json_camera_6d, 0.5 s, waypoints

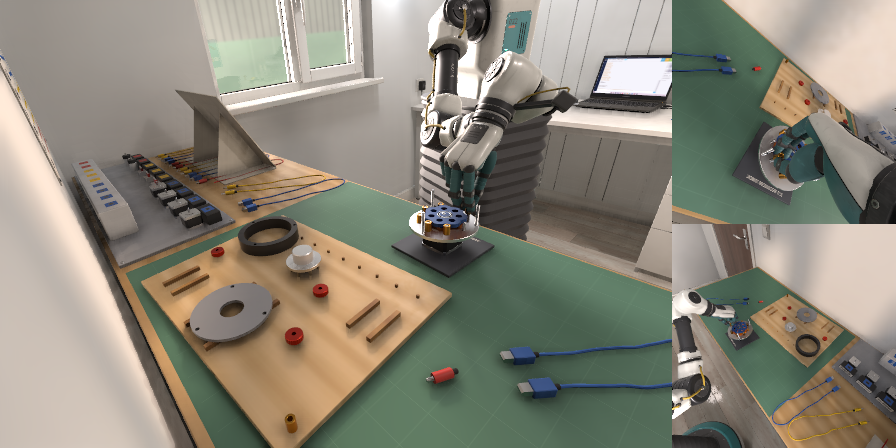R 243 -39 625, 9 87 48, -80 35 -49, 3, tips 15 37 124, 24 54 126, 7 55 125, -10 43 56, -22 42 51. Base. Camera 387, -9 -87 -48
{"arm": {"position": [0.243, -0.039, 0.625], "rotation": [0.600, 0.338, -0.725, -0.795, 0.353, -0.494], "gripper": 0.003, "thumb": [0.015, 0.037, 0.124], "index": [0.024, 0.054, 0.126], "middle": [0.007, 0.055, 0.125], "ring": [-0.010, 0.043, 0.056], "little": [-0.022, 0.042, 0.051]}, "base": [0.000, 0.000, 0.000]}

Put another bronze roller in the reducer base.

{"arm": {"position": [0.244, -0.035, 0.627], "rotation": [0.600, 0.338, -0.725, -0.795, 0.352, -0.494], "gripper": 0.000, "thumb": [0.016, 0.045, 0.121], "index": [0.022, 0.049, 0.124], "middle": [0.006, 0.052, 0.123], "ring": [-0.010, 0.043, 0.056], "little": [-0.022, 0.042, 0.051]}, "base": [0.000, 0.000, 0.000]}
